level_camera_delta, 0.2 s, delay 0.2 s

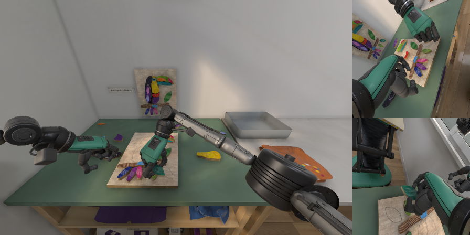R -74 389 289, 0 100 -1, -60 -1 -80, 17, tips 17 24 107, 17 68 108, 6 45 64, -10 42 58, -22 41 52. L -256 342 279, 0 100 -1, -67 -1 -74, 17, tips 17 -25 106, 17 -69 108, 6 -43 74, -10 -40 66, -21 -39 60. Base. Camera 1288, 0 48 88, 100 1 0

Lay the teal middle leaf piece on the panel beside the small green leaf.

R500500501500500500485t500503499i501496499m500500500r500500500l501500500 L500500500500500500499t500500500i500499501m500500500l499500499 B535555398
